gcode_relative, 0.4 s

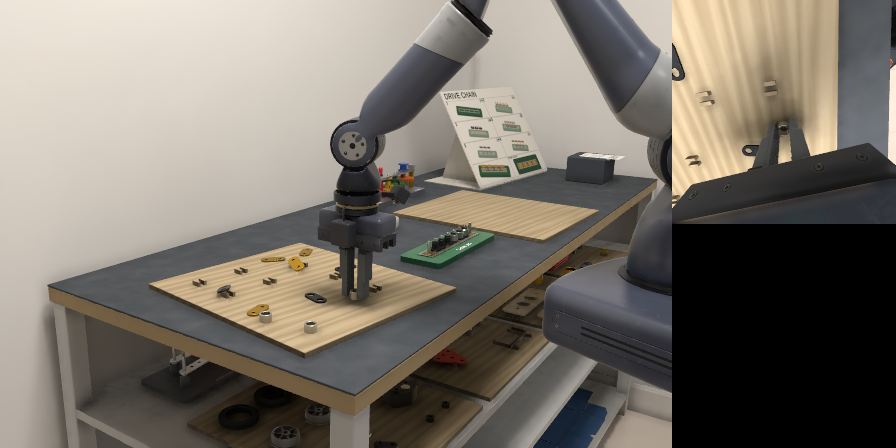R 402 296 29, 0 0 -100, -94 -33 -1, 17. Base. Camera -371 875 381, 79 -56 -25, -57 -82 1

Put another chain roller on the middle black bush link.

G91 G1 X14.4 Y-37.3 Z41.3 A0.0 B0.0 C0.0 S0.0
